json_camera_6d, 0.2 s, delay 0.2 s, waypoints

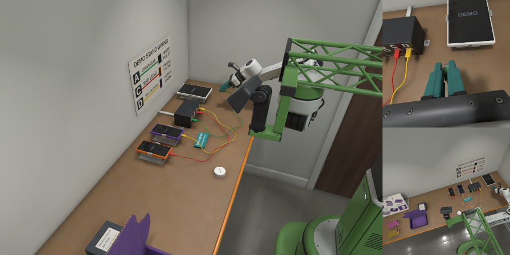R 188 -236 1596, -70 45 55, 23 -58 78, 12. Base. Camera 1740, -1 -79 -61
{"arm": {"position": [0.188, -0.236, 1.596], "rotation": [-0.671, -0.676, -0.305, 0.235, -0.584, 0.777], "gripper": 0.012}, "base": [0.000, 0.000, 0.000]}

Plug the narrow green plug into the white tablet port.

{"arm": {"position": [0.170, -0.234, 1.682], "rotation": [-0.670, -0.693, -0.267, 0.299, -0.581, 0.757], "gripper": 0.000}, "base": [0.000, 0.000, 0.000]}
